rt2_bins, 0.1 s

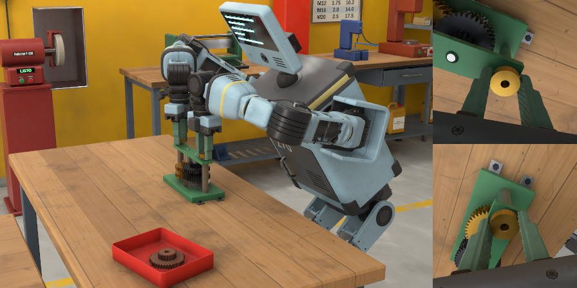R 476 -94 140, 0 0 -100, -81 -59 0, 31. L 480 89 139, 0 0 -100, -13 99 0, 31. Base. Camera 1216 1617 643, -44 -86 -27, -89 45 0

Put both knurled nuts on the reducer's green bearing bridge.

0 128 128 128 128 128 90 255 128 128 128 127 128 89 255 128 128 128
